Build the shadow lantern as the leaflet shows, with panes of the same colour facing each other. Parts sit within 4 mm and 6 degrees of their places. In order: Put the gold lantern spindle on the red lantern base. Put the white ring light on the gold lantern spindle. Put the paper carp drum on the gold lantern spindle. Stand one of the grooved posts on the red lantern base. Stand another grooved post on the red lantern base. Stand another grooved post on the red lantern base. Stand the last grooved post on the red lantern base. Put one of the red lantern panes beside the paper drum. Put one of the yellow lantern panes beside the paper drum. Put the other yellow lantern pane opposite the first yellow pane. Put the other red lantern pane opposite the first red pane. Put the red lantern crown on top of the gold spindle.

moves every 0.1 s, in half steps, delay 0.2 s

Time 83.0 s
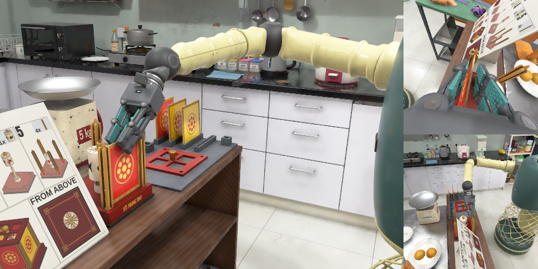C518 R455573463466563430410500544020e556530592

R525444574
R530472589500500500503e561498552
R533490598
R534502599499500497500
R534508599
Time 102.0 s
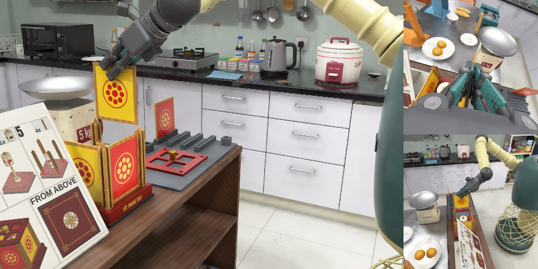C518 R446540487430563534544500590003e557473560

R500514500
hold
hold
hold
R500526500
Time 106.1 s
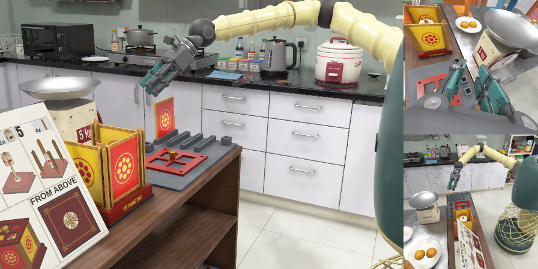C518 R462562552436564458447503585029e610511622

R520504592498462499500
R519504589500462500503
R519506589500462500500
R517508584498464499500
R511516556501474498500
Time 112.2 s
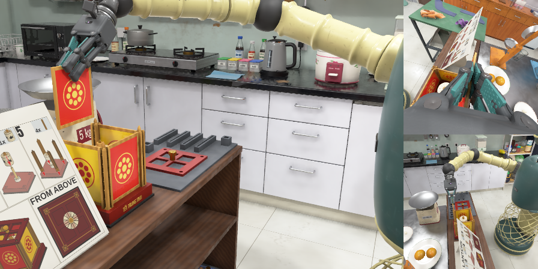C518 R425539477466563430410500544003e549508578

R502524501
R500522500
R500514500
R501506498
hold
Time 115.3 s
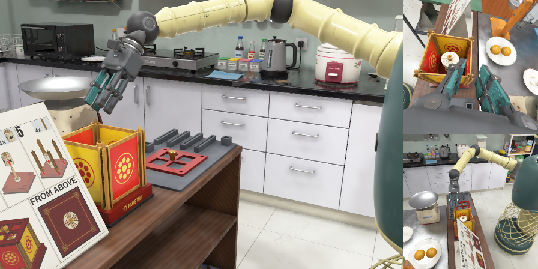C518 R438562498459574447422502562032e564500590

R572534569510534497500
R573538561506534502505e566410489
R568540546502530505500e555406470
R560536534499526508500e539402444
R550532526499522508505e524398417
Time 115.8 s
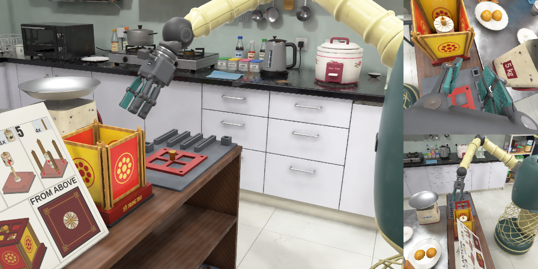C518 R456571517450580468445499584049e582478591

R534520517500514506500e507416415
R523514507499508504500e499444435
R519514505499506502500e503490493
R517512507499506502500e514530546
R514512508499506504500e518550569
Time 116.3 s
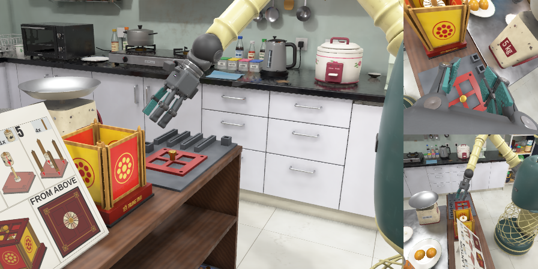C518 R469578524439576476460497592054e588455573

R512510507498506506500e519552567
R514508503498506506500e518550563
R516510504499506504500e518546554
R520514510498508506505e520552555
R537526514496516511500e532576577
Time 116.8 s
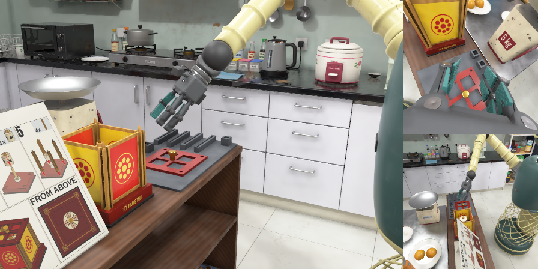C518 R473581525435573479465497594054e592466589

R552534520494522515508e543596589
R560540523493524519500e545612588
R558542522493524519500
R537540516494518515500
R506536507496510509500
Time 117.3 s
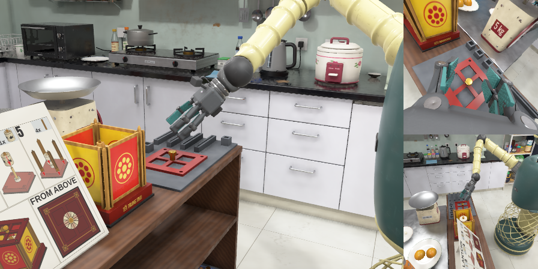C518 R484588530425565487481498598063e601488609

R491526501
hold
hold
hold
R486516499500502500482
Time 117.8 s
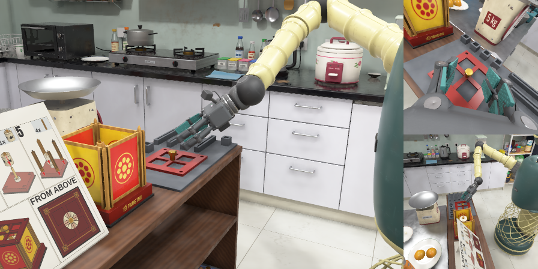C518 R487596532419559492490500600063e603504617

R469528497500502500479
R461534496
R463534496
R472526495
R480518496
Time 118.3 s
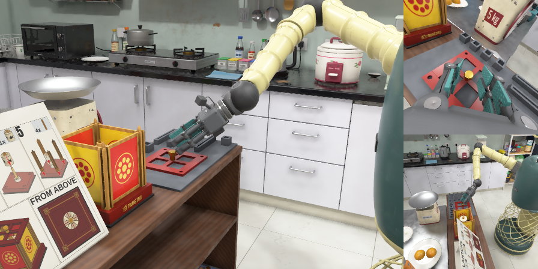C518 R482601532419559493491500600042e597507616

R488510498
hold
hold
R502498501500500500460
R500498500500500500460
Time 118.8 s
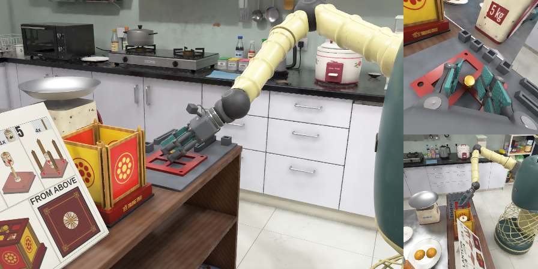C518 R477605531419559493491500600042e592511614

R500500500500500500461
hold
hold
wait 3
R501470498
R499436497
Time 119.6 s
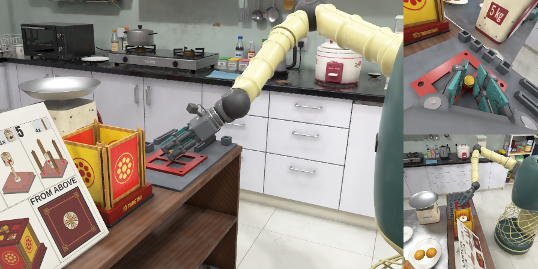C518 R477605531419559492491500600022e592511614

R499414497500498500500
R497408497499498502500
R494404498499498504500
R491402496498498506500
R484400492496498511500
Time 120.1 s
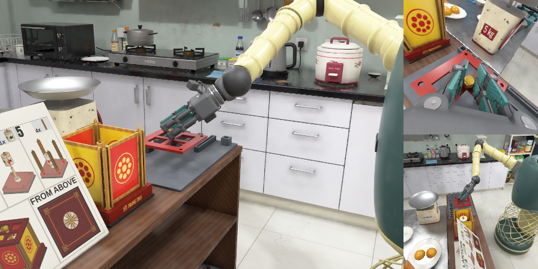C518 R477586531419558491490501599022e598498612

R476402489494496515500
R466420487491492522500
R459440478488490532500
R456462457489494534500
R459476435492500531500
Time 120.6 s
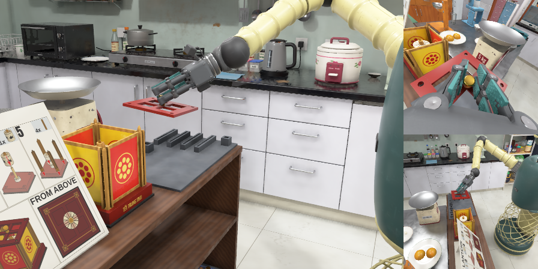C518 R470561528412545484485505599022e605490612

R470482407498510523500
R484484393501520513500
R497488385507526505500e381466415
R504494386510528497500e379448393
R498492388509526493500e386442379
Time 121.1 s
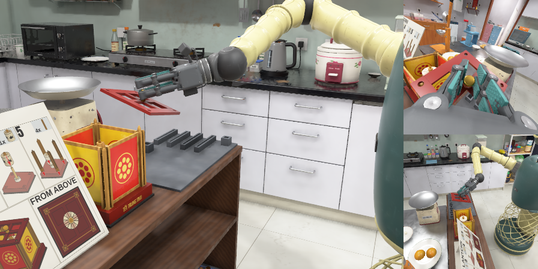C518 R462555507404526491492505600022e586505609

R489490391509522488500
R468490400507512481500
R450486414503502475500
R436488445498488471500
R430492471496478473500
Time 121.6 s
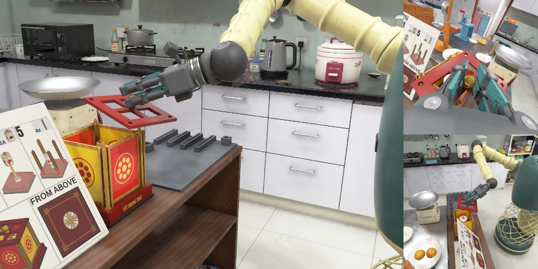C518 R457552478408537510510497599022e559491578

R432508488495474474500
R441526492495476479500
R464536494496484488500
R486538499498494495500
R497524501
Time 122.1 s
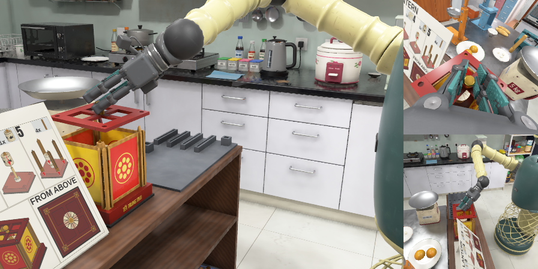C518 R440555471418557494492499600022e554489571

hold
R503502499
hold
hold
hold
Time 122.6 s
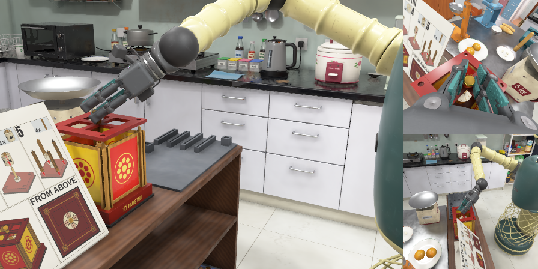C518 R439559471419558492490500600022e552493571

R500500500
R500504500
R500514500
R500520500
R500514500
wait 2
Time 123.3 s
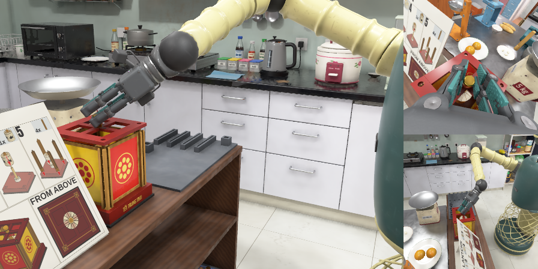C518 R439562471419558492490500600022e551494572

hold
hold
R500504500
R500508500500500500520
hold
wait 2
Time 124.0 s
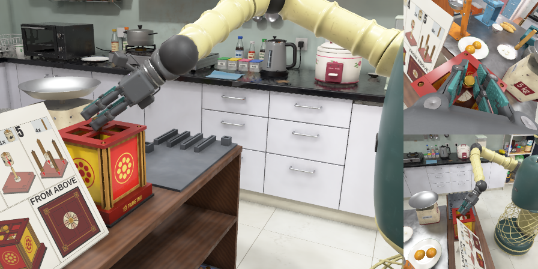C518 R439564472419558492490500600024e551495572

hold
hold
R519472501
R542444501500500500510
R567432504
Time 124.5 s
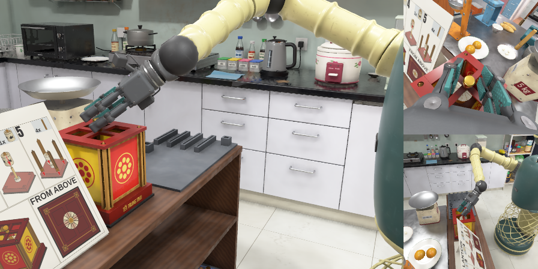C518 R440563472419559492490500600042e551495572

R579440507500500500522
R583448507
R583454507501500498507
R567464504
R543476504
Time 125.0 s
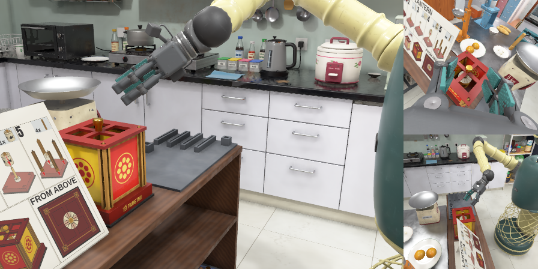C518 R459547473419558492490500600067e563484578

R519490501
hold
hold
hold
hold
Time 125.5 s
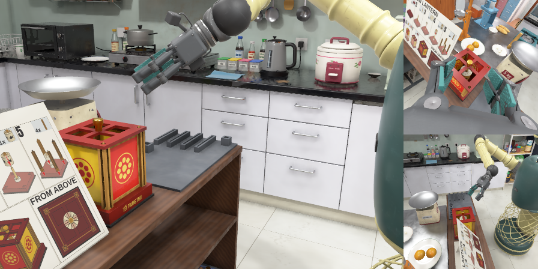C518 R467542474419558492490500600070e570479581

hold
hold
hold
hold
hold
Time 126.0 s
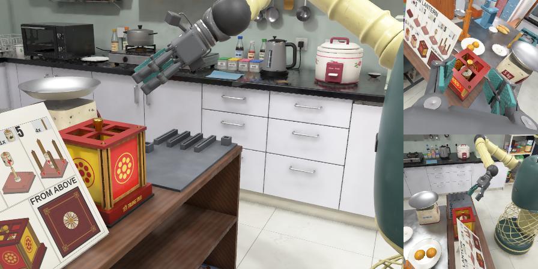C518 R467542474419559492490500600070e570479581

hold
hold
hold
hold
hold
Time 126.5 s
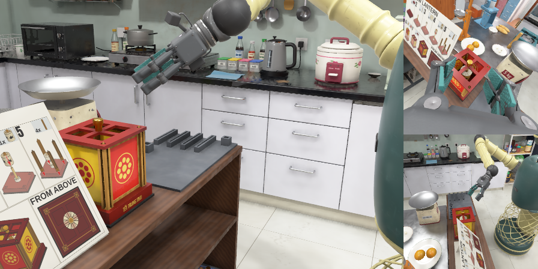C518 R467542474419559492490500600070e570479581

done
